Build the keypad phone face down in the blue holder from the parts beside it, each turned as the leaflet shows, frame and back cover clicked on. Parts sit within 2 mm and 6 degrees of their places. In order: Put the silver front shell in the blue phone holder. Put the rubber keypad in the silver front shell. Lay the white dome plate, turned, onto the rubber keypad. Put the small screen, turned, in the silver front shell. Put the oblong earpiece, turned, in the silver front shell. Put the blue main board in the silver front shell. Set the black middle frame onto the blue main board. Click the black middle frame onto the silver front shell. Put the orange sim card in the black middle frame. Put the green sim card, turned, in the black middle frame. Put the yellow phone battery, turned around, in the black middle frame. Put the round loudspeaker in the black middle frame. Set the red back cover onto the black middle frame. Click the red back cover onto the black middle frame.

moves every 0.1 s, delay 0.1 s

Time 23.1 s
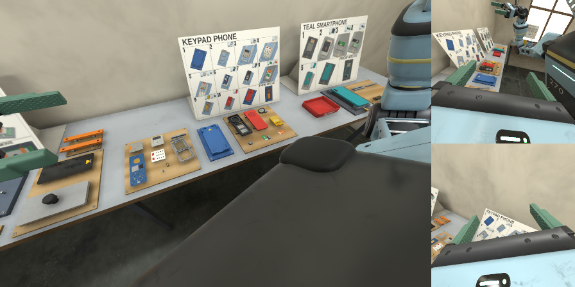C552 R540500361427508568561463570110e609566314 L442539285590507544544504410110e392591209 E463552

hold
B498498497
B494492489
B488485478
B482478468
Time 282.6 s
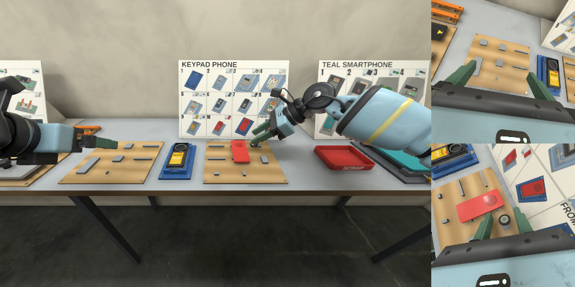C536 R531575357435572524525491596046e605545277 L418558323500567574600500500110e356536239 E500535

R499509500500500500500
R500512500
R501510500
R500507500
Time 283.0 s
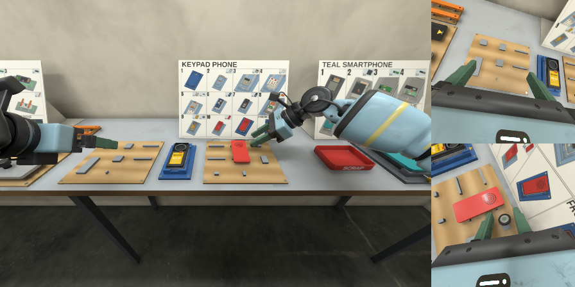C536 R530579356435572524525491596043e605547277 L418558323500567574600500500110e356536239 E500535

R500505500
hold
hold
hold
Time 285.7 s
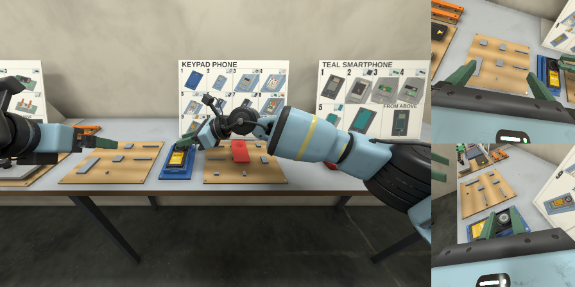C536 R467572346414545524528501596029e577551289 L418559323500567574600500500110e356536240 E500535

hold
hold
hold
R501503500500501500500
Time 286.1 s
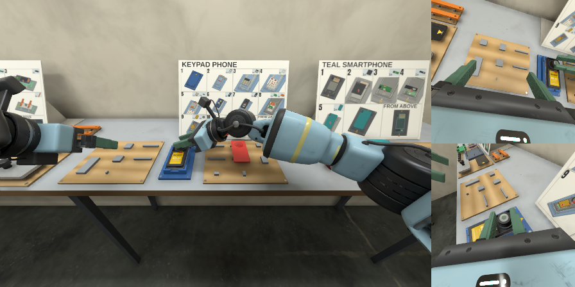C536 R466572345414545524527501596029e577551289 L418558323500567574600500500110e356536239 E500535

R501505500
R500505500e501498500
R500503500501500500500
hold
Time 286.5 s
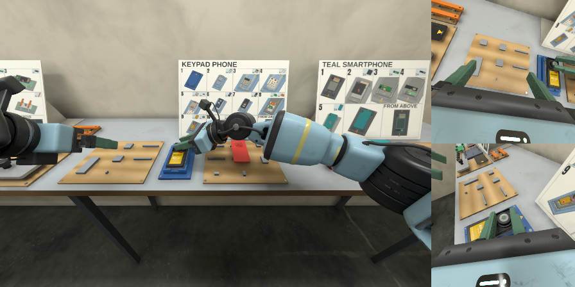C536 R466574345414545525528501596029e577551289 L418558323500567574600500500110e356536239 E500535

hold
hold
R500500500500500500508
hold
hold
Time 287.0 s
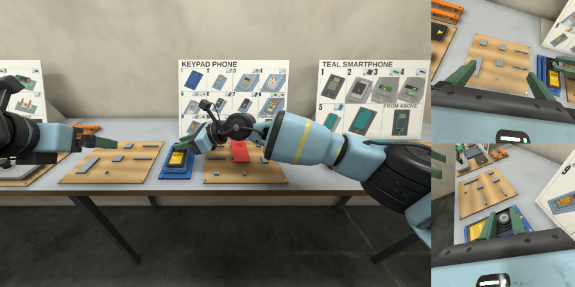C536 R466574345414545525528500596037e578550289 L418558323500567574600500500110e356536239 E500535

hold
R500499500
R500496500
R500493500
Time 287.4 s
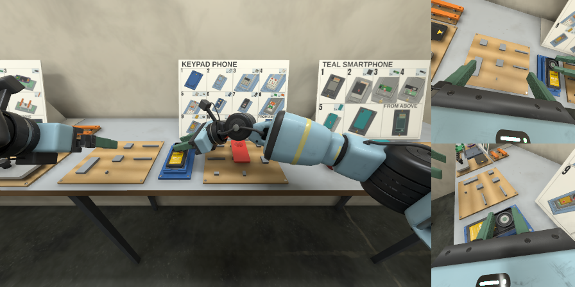C536 R466574345414545525528500596037e578550289 L418558323500567574600500500110e356536239 E500535

R500495500
R500498500
hold
hold
R503495500500502500500
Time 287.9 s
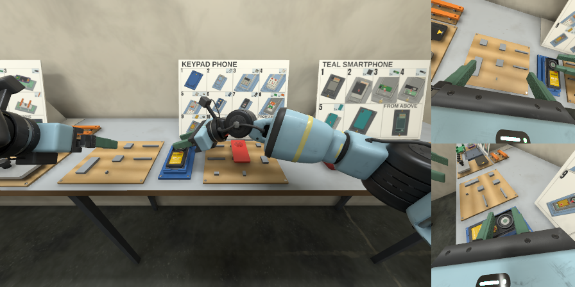C536 R466572345414545525528500596037e578549289 L418558323500567574600500500110e356536239 E500535

R508490501500504499500
R518490501499510499500
R526495501499516498531e521456490
R527498501499517498500
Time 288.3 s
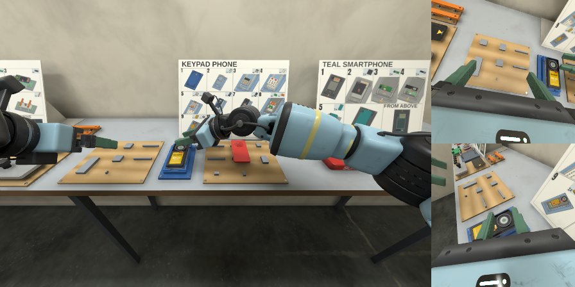C536 R472569346418546534539500592037e584538286 L418558323500567574600500500110e356536239 E500535

R522499500499515499500e512472491
R519502501498514499500e512493494
R521502501498517498500e512503496
R527501502498522498500e511507497
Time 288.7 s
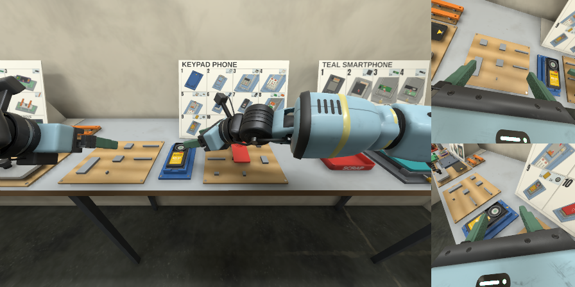C536 R482569346429549551558500581068e589532283 L418559323500567574600500500110e356536239 E500535

R530501502498526498500e509508498
R531500503498528498500e505505499
R531502502497528499500
R531502502497528499500e496496501
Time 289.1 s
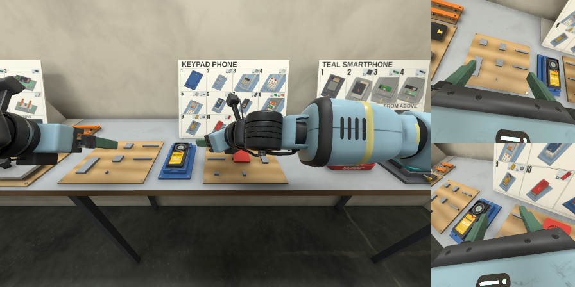C536 R494569346454552572584500554068e592534283 L418558323500567574600500500110e356536239 E500535

R533504502497527499500e494493501
R533504501497526499500e495489500
R533504501497524499500e495490500
R530506501497520499500e497494500
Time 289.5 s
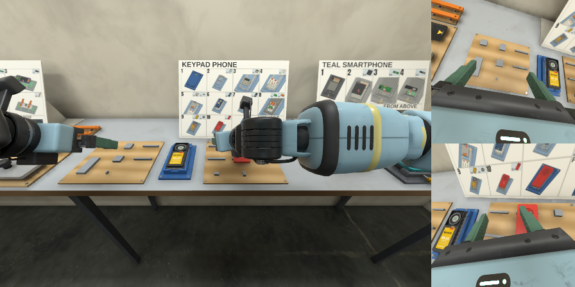C536 R508571347485556582598501518068e590531283 L418559323500567574600500500110e356536239 E500535

R524507501498514499500
R516507500499508500500
R508507500499504500500
R503504500
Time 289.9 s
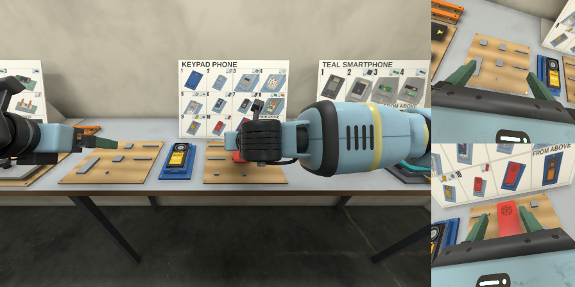C536 R517573347500558582600500500068e591531283 L418558323500567574600500500110e356536239 E500535

hold
hold
R500506500500500500496
R500511500
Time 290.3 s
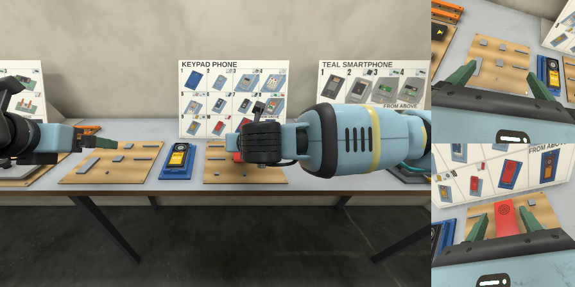C536 R518574347501558582600500499067e591532283 L418558323500567574600500500110e356536239 E500535

R500512500
R500509500
R500507500
R500505500
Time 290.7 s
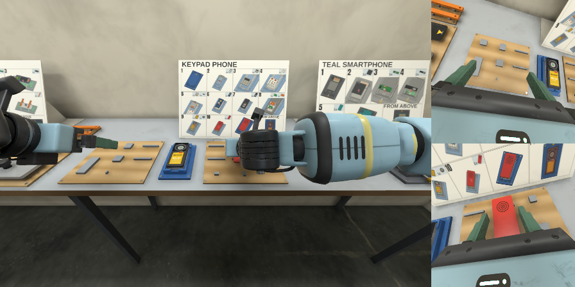C536 R518579347501558581600500499064e591534283 L418558323500567574600500500110e356536239 E500535

hold
hold
hold
R500500500500500500485
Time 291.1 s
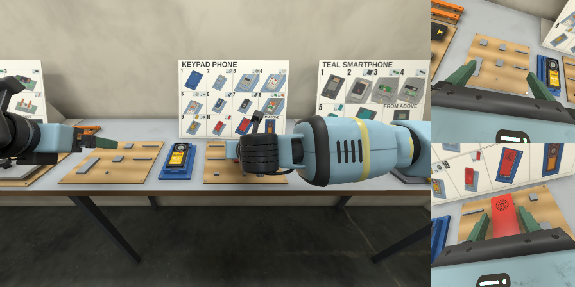C536 R518580347501558581600500499064e591534283 L418558323500567574600500500110e356536239 E500535

hold
hold
hold
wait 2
R499493500
